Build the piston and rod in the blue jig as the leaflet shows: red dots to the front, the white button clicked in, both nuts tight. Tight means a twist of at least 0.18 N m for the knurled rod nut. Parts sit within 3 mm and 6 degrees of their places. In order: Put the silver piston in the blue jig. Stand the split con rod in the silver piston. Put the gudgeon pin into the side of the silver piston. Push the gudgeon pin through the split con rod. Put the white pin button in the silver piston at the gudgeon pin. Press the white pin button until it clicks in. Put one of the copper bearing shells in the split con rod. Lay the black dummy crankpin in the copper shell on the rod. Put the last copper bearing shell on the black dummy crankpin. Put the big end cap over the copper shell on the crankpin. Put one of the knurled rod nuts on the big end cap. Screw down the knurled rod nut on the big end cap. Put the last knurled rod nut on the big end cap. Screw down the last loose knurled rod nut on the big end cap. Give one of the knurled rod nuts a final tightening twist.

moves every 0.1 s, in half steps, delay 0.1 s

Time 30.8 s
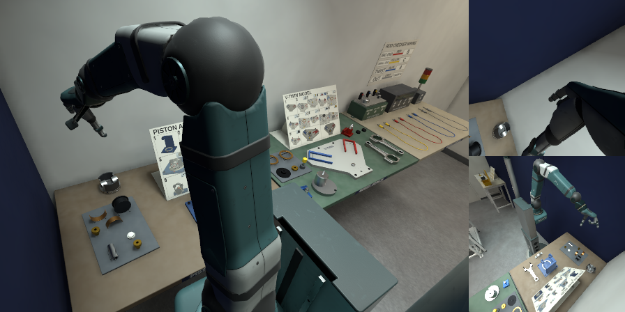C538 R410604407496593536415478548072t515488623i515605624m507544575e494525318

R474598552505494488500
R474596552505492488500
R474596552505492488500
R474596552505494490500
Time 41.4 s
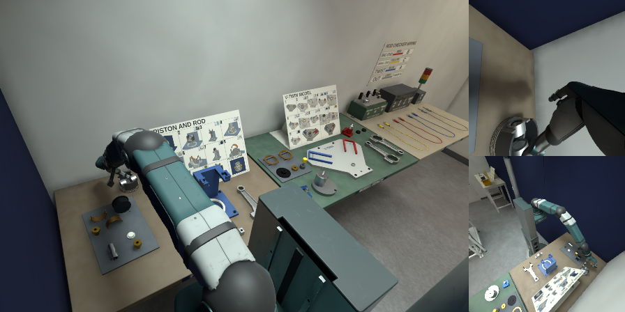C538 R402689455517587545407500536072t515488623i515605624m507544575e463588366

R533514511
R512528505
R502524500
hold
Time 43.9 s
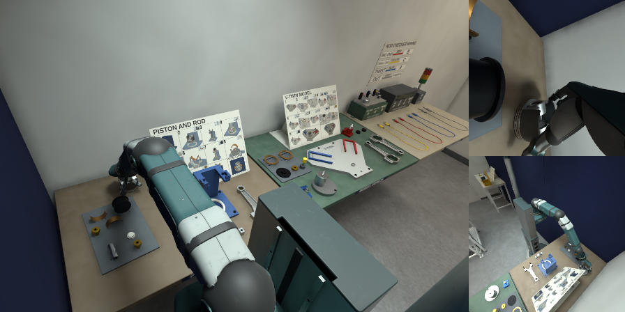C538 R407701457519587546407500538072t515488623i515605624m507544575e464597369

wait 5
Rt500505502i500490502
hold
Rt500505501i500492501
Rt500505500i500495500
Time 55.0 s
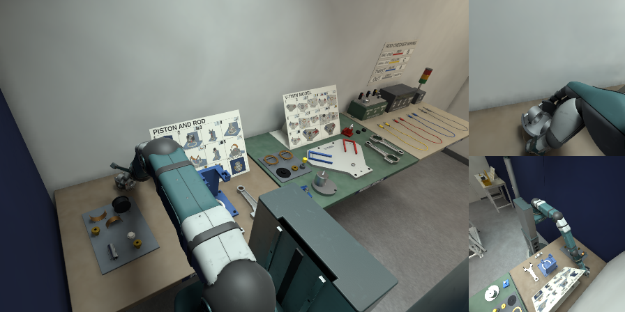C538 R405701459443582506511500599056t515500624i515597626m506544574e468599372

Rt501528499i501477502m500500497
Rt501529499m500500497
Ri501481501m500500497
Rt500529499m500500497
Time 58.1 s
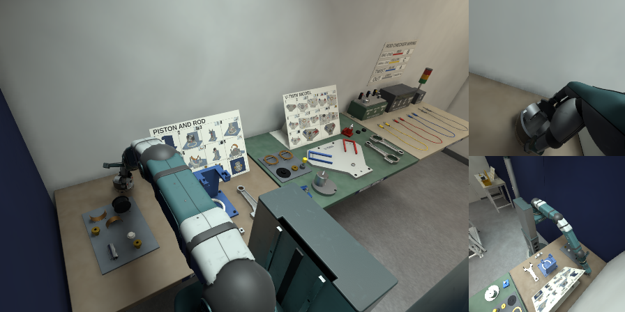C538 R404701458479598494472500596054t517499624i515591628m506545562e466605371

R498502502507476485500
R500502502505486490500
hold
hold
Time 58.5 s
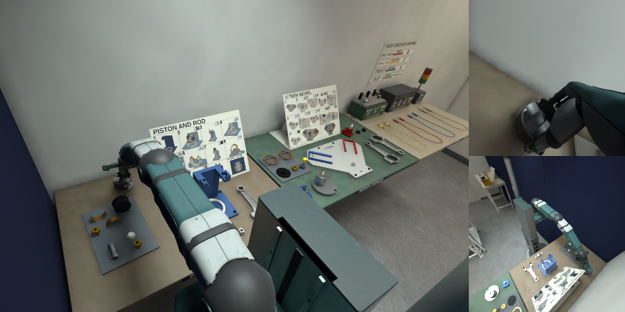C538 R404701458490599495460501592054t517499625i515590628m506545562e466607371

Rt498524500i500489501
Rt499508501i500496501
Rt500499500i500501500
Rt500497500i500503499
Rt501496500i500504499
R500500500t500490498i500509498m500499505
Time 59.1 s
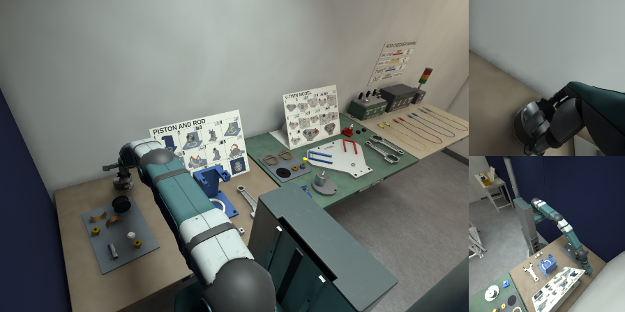C538 R404701459490599495460500592059t516495624i515591628m506545562e466607371

Ri500514496m500498507
Rt499495499i500514496m500499509
Rt499499500i500507498m500500506
Rm500500504
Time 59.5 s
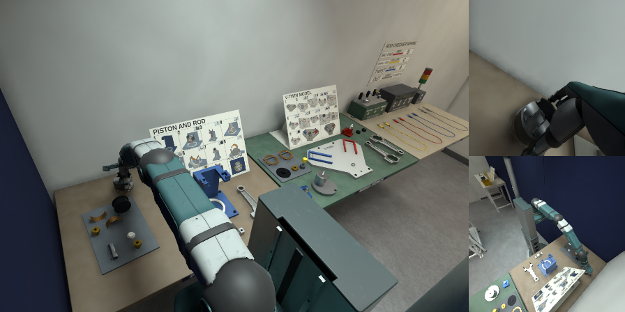C538 R404701459490599495460500592073t515487623i515605624m506543572e466607371

Rm500500502
hold
Rm500500501
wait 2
R500470500
R500444500500502502500
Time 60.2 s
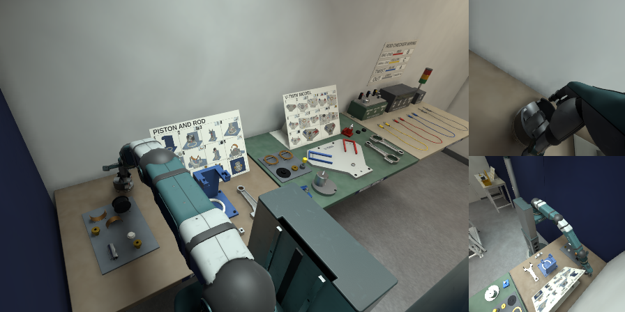C538 R404699459489599495460500592072t515488623i515605624m506543574e466605371

R502438496499512510500
R507450493497522518500
R507466493496526522500
R506480494496528524500
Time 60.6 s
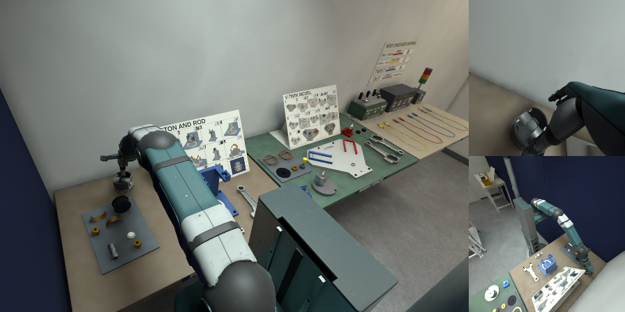C538 R405688458478597496472498596072t515488623i515605624m506543574e467591370

R504488496494528524500
R504494496494526524500
R504500498494524524500
R506506498496522522500
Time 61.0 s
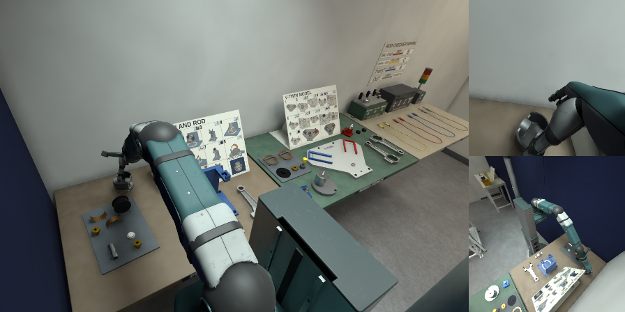C538 R405687457460592498492498600072t515488623i515605624m506543574e468587369

R504522498497514514500
R502538498498506506500
R500530500
R500512500
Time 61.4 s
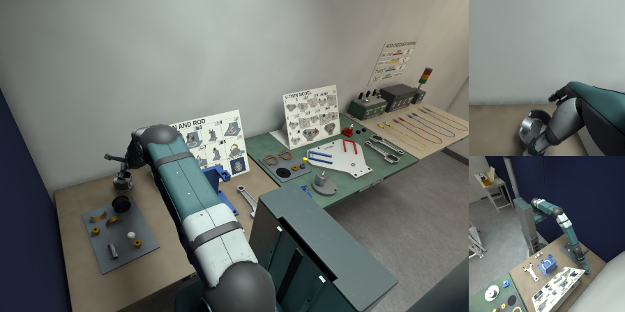C538 R405692457455589500499500600072t515488623i515605624m506543574e468591370

hold
hold
R496514500
R494530500500498498500
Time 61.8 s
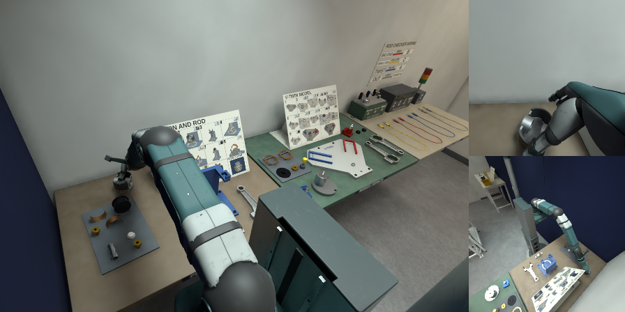C538 R405693457455589500499500600072t515488623i515605624m506543574e468592370

R492534497
R494530498
R496524500500500500500
R496518500
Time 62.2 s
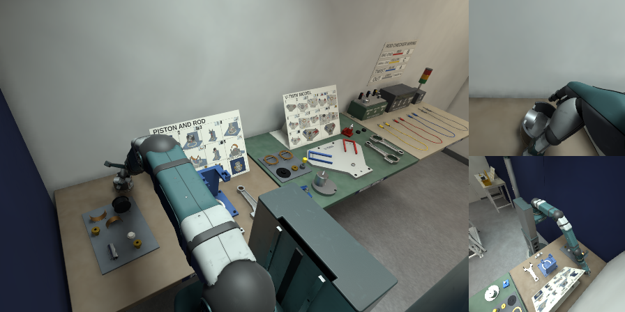C538 R404700457455589499498500600072t515488623i515605624m506543574e467598371

R498510500
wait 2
Rt500505501i500495501
hold
Rt500507501i500494501
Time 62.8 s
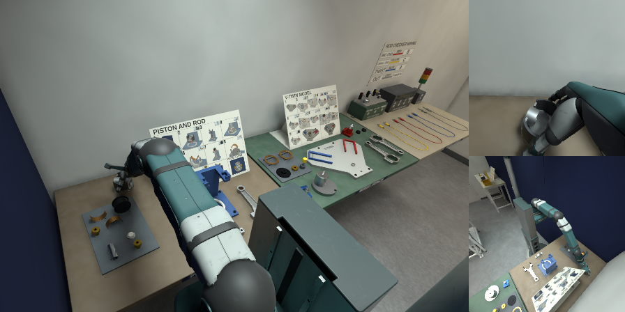C538 R403701457455589499498500600067t515491624i515602625m506543574e467599371

Rt500507500i500493500
Rt500506500i500494500
Rt500505500i500495500
Rt500506500i500494500
Rt500506500i500494500
Rt500506501i500494501
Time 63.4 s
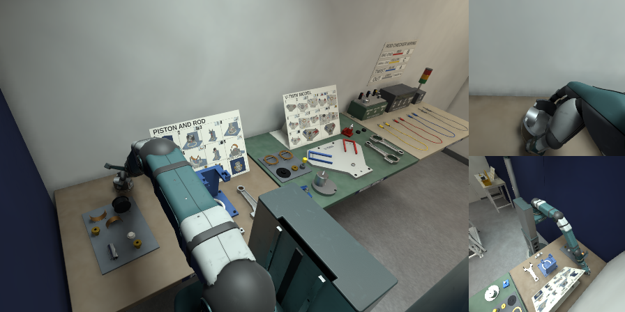C538 R403701457455589499498500600052t516501624i515592625m506543574e467599371

Rt500516501i500484501m500500498
Rt500526499i501474499m500500497
Rt501529498i502471498m500500497
Rt501529498m500500497
R500500500m500500497
Rm500500497
Rm500500497
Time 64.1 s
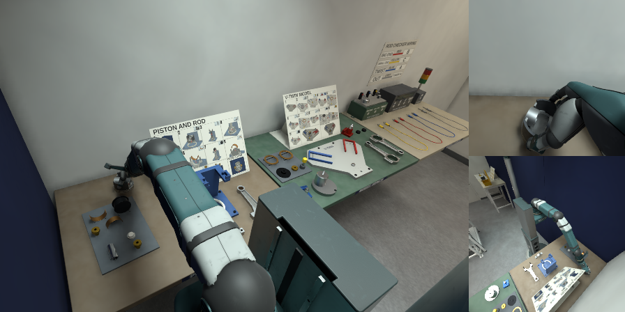C538 R403701457455589499498500600050t516503625i516591625m506543568e467599371

hold
Rm500500497
hold
R498500500500498498500
R498500500501490490500m500501498
R496498500501482482500
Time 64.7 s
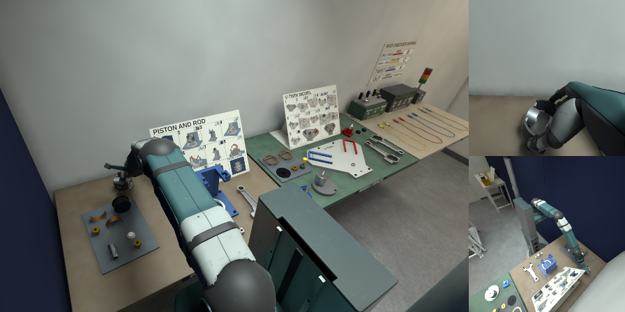C538 R403701457458591498495500600050t516503625i516591625m506544564e467600371

R494498502504476476500
R494498502504472474500
R494498500506472474500
R496500498506470476500
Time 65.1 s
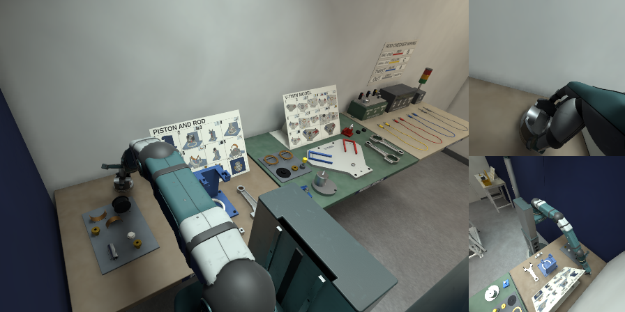C538 R403701457475597494476500597050t516503625i516591625m506544563e466602371

R496500498508470477500
R496500498508470479500
R494500498510470479500
R494500498510470481500
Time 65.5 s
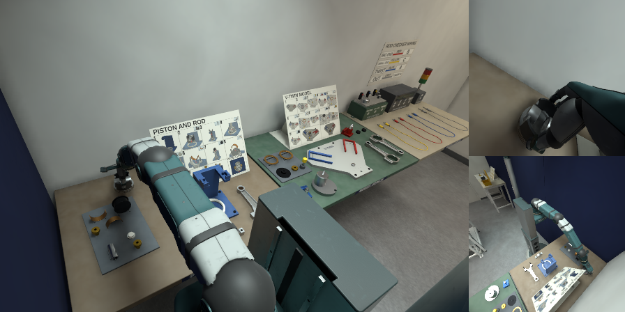C538 R402701456492600497455500589050t516503625i516591625m506544563e465605370

R496500498512470481500
R498500498514468481500
R498502496514468481500
R496502496513470483500
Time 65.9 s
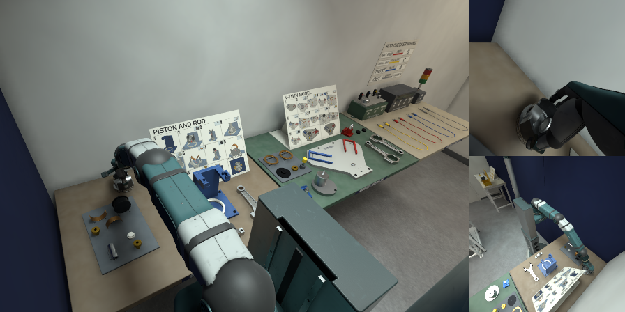C538 R402701456506600506436500576050t516503625i516591625m506544563e464606369

R496502496515470483500
R498502496517470485500
R498502496517470485500
R498502496519470485500
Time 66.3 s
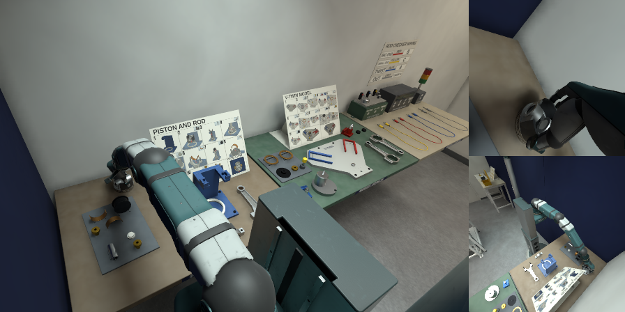C538 R402701456514597520420500561049t516503625i516591625m506544563e463604369

R498502494521472486500
R500502494521472488500
R500502494523472488500
R500504496525474488500
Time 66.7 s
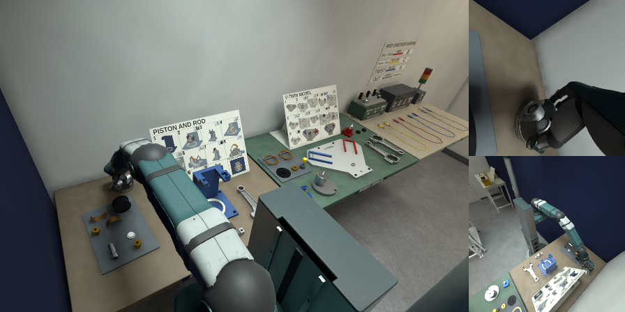C538 R402701456518591538410499543049t516503625i516590626m506544563e462601368

R500504494525476490500
R502504494527476490500
R502504494529476490500
R500504496531478492500
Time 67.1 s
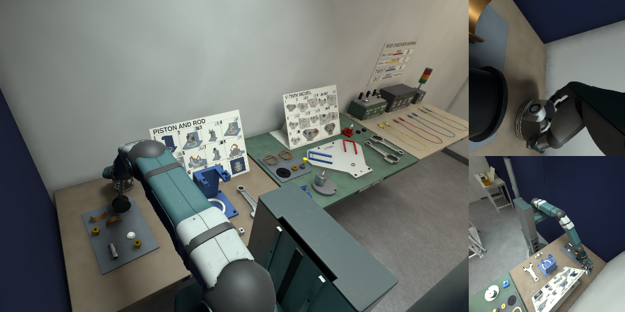C538 R402701455515580558403500526049t516504625i516590626m506544563e462598367

R500504496531482492500
R502504496527484494500
R502502496516492497500
hold
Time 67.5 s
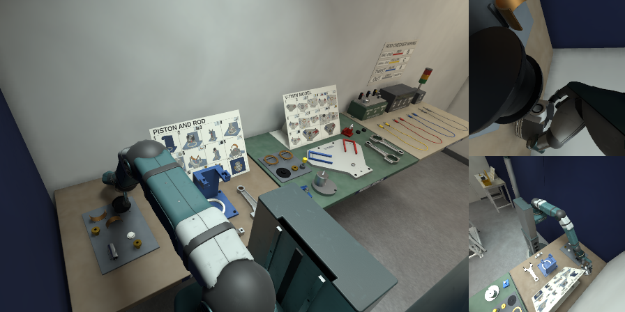C538 R402701455511567573401500515049t516504625i516590626m506544563e461598367

hold
Rt501520499i501479499m500501500
Rt500507500i500493500m500501500
Rt500499500i500501500m500499500
Rt500497500i500503500m500499500
R500500500t500495500i500505500
Rt500485498i500514498m500499505
Rt500488498i500511498m500500506
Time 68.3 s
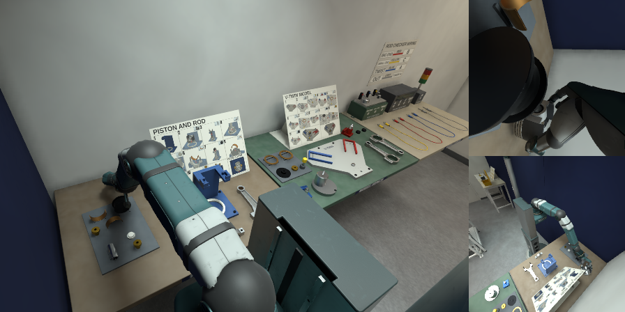C538 R402702455511567573401499515061t516495624i516599625m506544564e461599367

Rt500492499m500500506
Rm500500506
Ri500501500m500500505
hold
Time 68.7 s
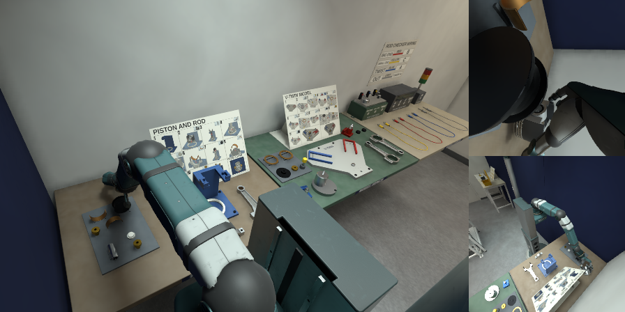C538 R402702455511567573401499515073t516487623i516606623m506543573e461599367

hold
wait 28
R500500506498500500500
R497500510496502500500
R497500510494502500500
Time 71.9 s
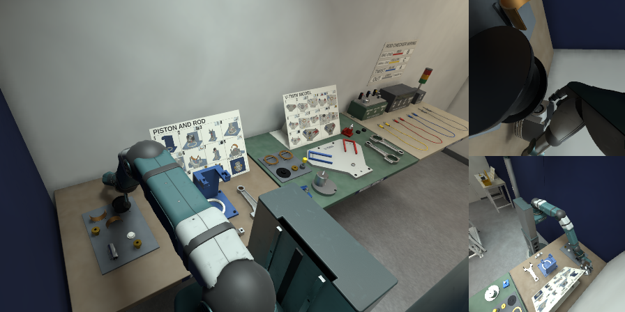C538 R402702456512568573401500516073t516487623i516606624m506544574e461599367

R499500508494502500500
hold
hold
hold
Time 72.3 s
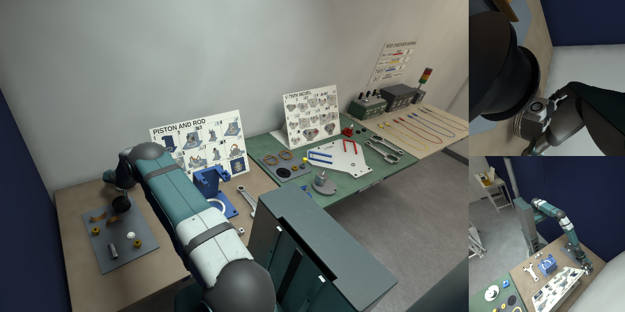C538 R402702457513570570401501517073t516487623i516606624m506544574e461600367

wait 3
Rt500510502i500490502
hold
Rt499508501i499492501
Rt499504500i499495500
Rt500503500i500496500
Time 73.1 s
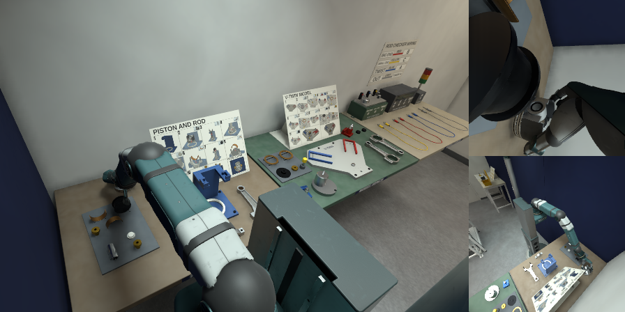C538 R402702457513570570401501517057t515497625i515595626m506544574e461600367

Rt500504500i500496500
Rt500498500i500496500
Rt500498500i500496500
Rt500508501i500494501
Rt500520501i501484501m500500497
Rt501529499i502474498
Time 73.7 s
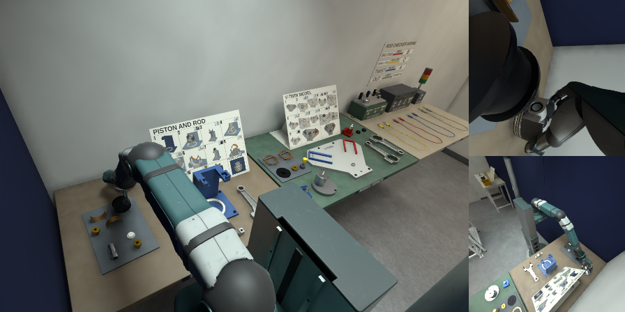C538 R402702457513570570401501517052t515500625i515589626m506544573e461600367

Ri502474498m500500497
Ri502474498m500500497
Rm500500497
Rm500500497
hold
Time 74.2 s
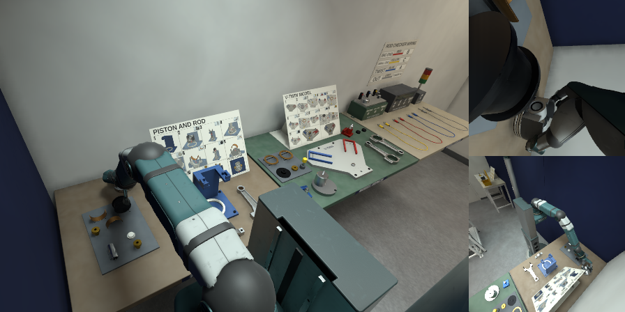C538 R402702457513570570401501517050t515501625i515588626m506544568e461600367

Rm500500497
hold
Rm500500497
R500498500496502502500
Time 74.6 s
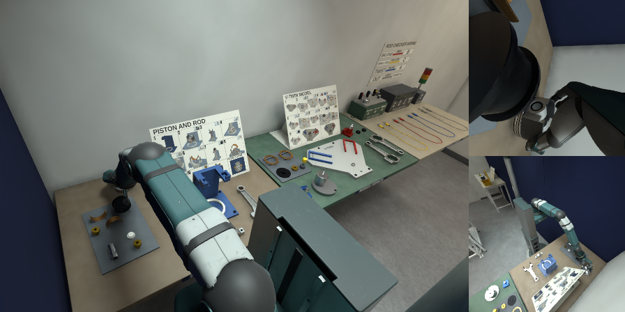C538 R402702457513570570401501517051t515501625i515588626m506544565e461600367

R500496502486508503500
R500496506475514506500m500501499
R500496506471520508500
R500496506471522508500
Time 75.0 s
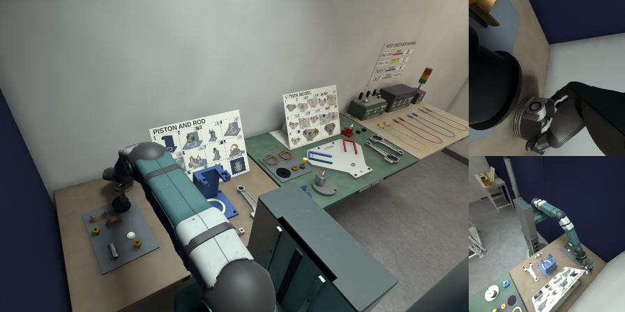C538 R402702457516580558404500527051t515501625i515589626m506545563e462601368

R500496506471522510500
R500496506473524510500
R500496506473526512500
R502496506475528512500
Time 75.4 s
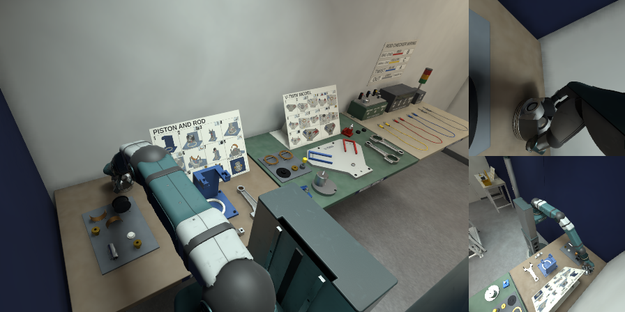C538 R402701458518591538410500543051t515501625i515588626m506545563e462604368

R502496504477528512500
R502496504479528512500
R502498504481528515500
R502498504481530515500
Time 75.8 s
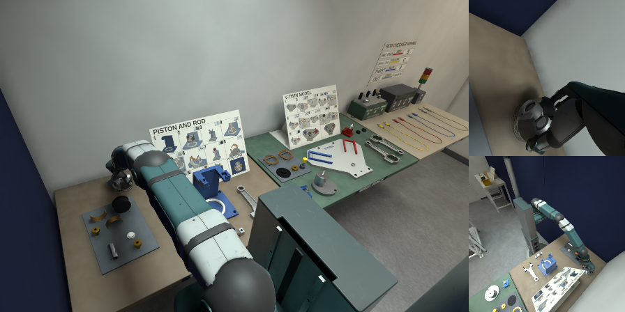C538 R402701458515597519421500561050t515501625i515588626m506545563e463608369

R502498504483530517500
R502500504485530517500
R504500502485530517500
R504498502487532517500
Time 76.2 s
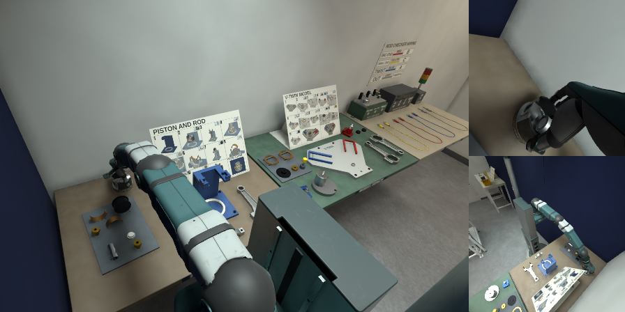C538 R402701458506600505436500577050t515501625i515588626m506545563e465611370

R504498502486532519500
R504498502488530519500
R504498502490530519500
R504498500490530519500
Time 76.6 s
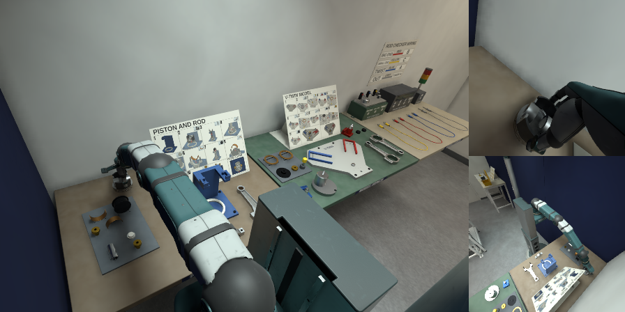C538 R402701459492600497456499590050t515502625i515588626m506545563e465609370

R504498500490530521500
R504498500492530521500
R506498500494530524500
R506500498494530524500t503526500
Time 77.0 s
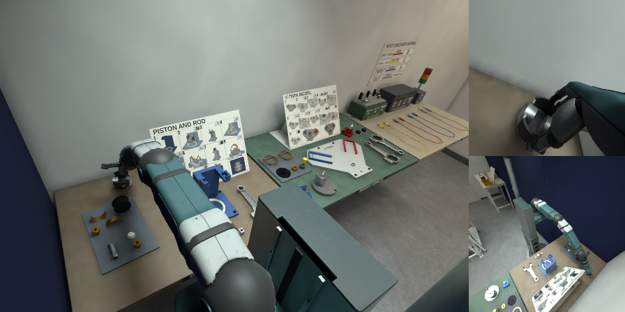C538 R403701459475597494477499597050t514502625i515588626m506545563e466605371

R506500498496528526500
R504500498498526526500
R506500498498526526500
R506502496500526528500
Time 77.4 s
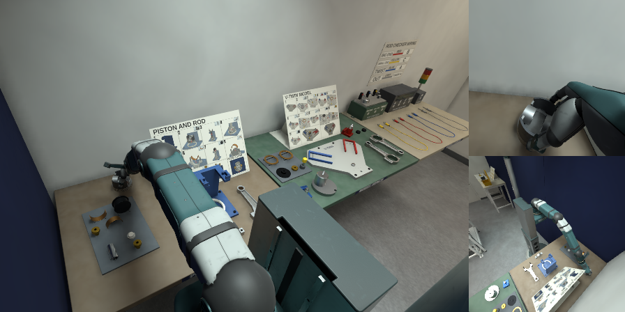C538 R403701459456590499497500600050t515502625i515588626m506545563e467602371

R504502496502524530500
R504502496502522530500
R504502496502520528500
R504502496502516524500
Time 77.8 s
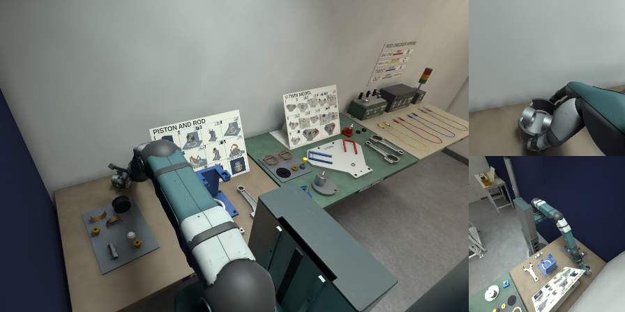C538 R403701459439579509514500599049t515502625i515588626m506545563e467601371

R502500498503508514500
hold
hold
Rt502522499i501477498
Rt501510500i501490500
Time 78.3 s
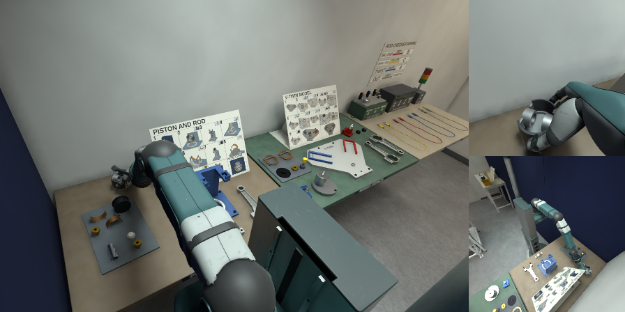C538 R403701459434574512517499598049t515502625i515588626m506545563e467601371

R500500498t500499500i500501500
Rt500498500i501503500
R500498498t500496500i500504500
Rt501490499i501511499m500499504
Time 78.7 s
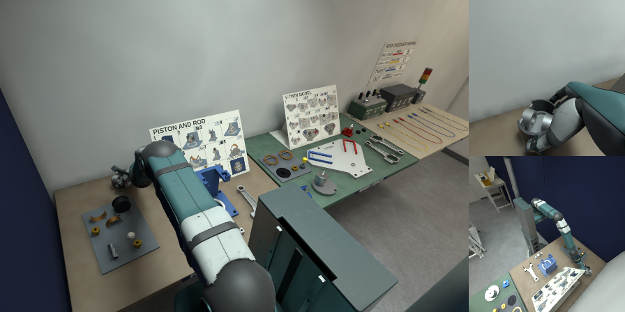C538 R404701459434574512517499599053t515500625i515591626m506545563e467601371

Rt500490498i500513498m500500506
Rt500493498i500510498m500500506
Ri500505499m500500506
Rt500498500m500499505
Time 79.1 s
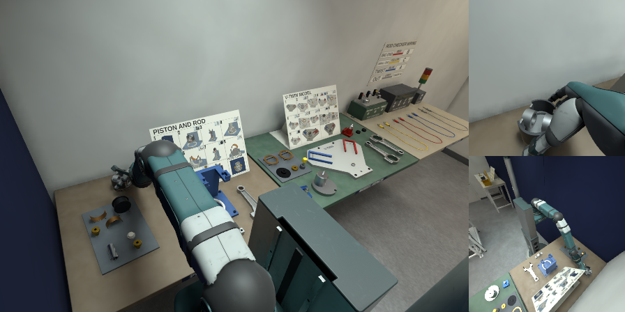C538 R403701458434574512517499599070t515490623i515604624m506544569e467601371

hold
Rm500500502
hold
hold
hold
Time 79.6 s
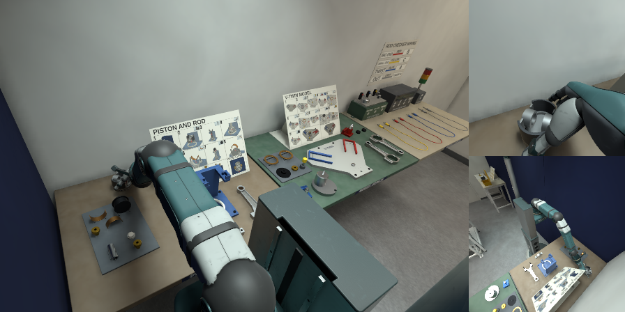C538 R403701458434574512517499599072t515488623i515606624m506544574e467601371

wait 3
R500472500
R498448500500498498500
R494440502501492490500
R488450503500484480500
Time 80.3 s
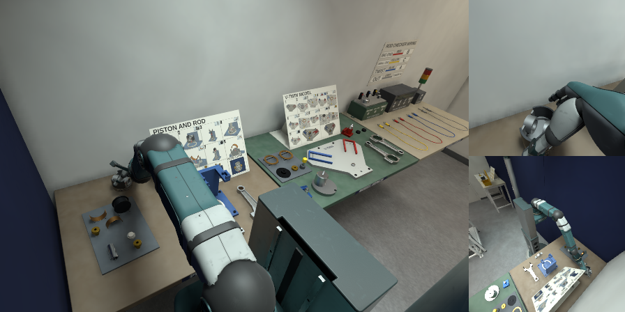C538 R403693459436576511515498599072t515488623i515606624m506544574e468594371

R486462505500480472500
R488476505500478472500
R490482503500478472500
R492488503500476472500
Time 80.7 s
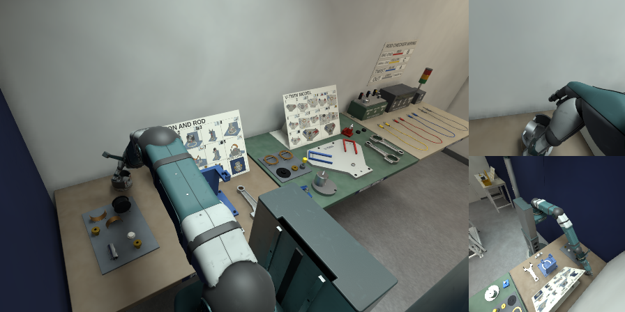C538 R401688459452588502499497600072t515488623i515606624m506544574e467591370

R494492504500476474500
R494496502500476474500
R494498500500478476500
R496504500500480480500
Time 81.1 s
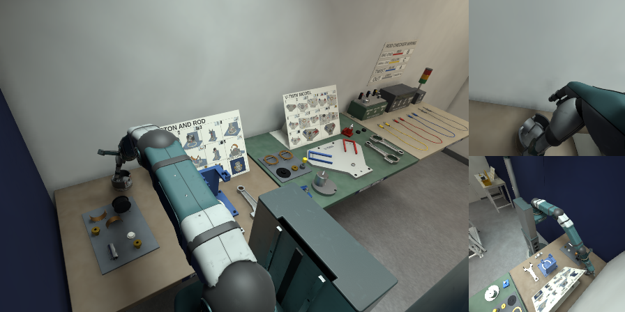C538 R401687459470595496481499598072t515488623i515606624m506544574e466594370

R498522500499488488500
R498536500
R498530500500498498500
hold
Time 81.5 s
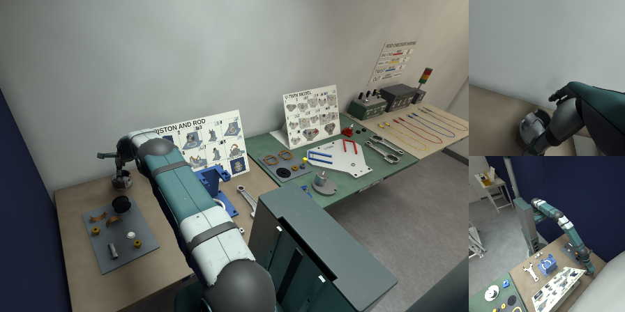C538 R400692459476597493475500597072t515488623i515606624m506544574e466600370

hold
hold
R502514498
R502528498
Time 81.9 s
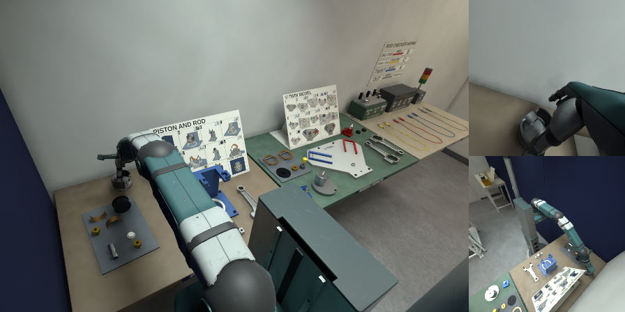C538 R400693459476597494475500597072t515488623i515606624m506544574e466601370

R500532498
R500528500
R500524500
R500516500
